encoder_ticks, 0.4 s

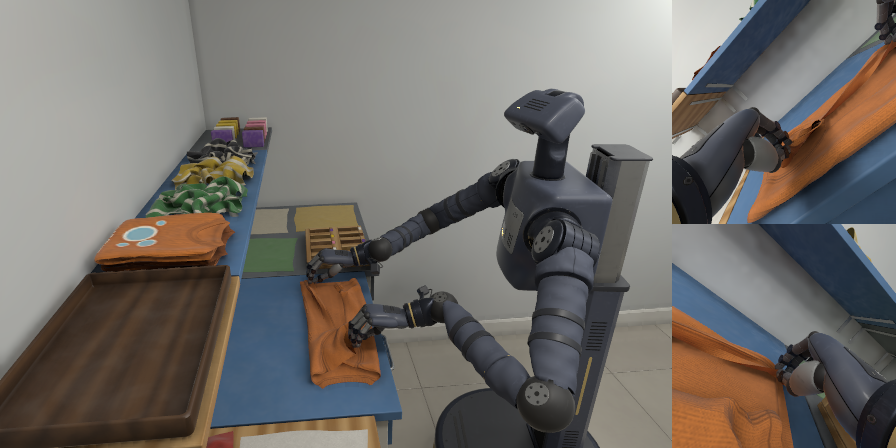R joints 46 29 -65 99 -15 -53 72, 658 -58 829, 63 11 -77, 76 14 64, 0, tips 16 47 122, 22 56 125, 4 54 124, -12 50 122, -28 53 109. L joints 25 56 -54 133 -19 -71 74, 514 224 839, 60 11 -80, -80 0 -60, 0, tips 14 -48 121, 21 -58 126, 5 -51 123, -12 -50 122, -28 -51 109. Torso joints 594. Base. Camera 461 1144 1556, 10 -91 -41, -100 -9 -2
2576,2378,1305,3178,1874,1446,2871,0,16,47,122,22,56,125,4,54,124,-12,50,122,-28,53,109,2336,2689,1429,3563,1826,1235,2892,0,14,-48,121,21,-58,126,5,-51,123,-12,-50,122,-28,-51,109,594,0,0,2048

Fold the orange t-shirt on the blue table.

2576,2378,1305,3177,1873,1446,2871,22,15,27,125,21,66,125,4,66,125,-12,65,122,-28,65,109,2337,2688,1429,3563,1827,1235,2892,20,15,-26,124,21,-65,125,4,-63,125,-13,-65,122,-28,-66,109,594,0,0,2048
